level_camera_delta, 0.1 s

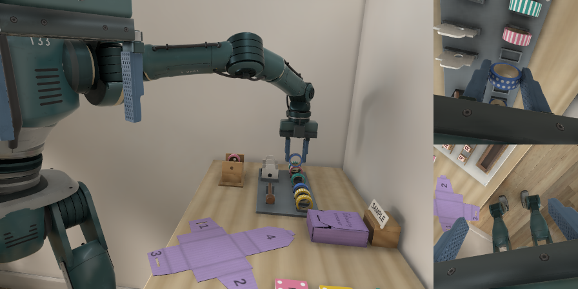R -136 56 292, 0 100 0, -72 0 -70, 110. L 258 298 919, 0 100 0, 99 -1 -16, 40. Base. Camera 1186, 0 27 96, 100 -2 0

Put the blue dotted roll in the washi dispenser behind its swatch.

R500500500 L459478503500500500497 B500500500
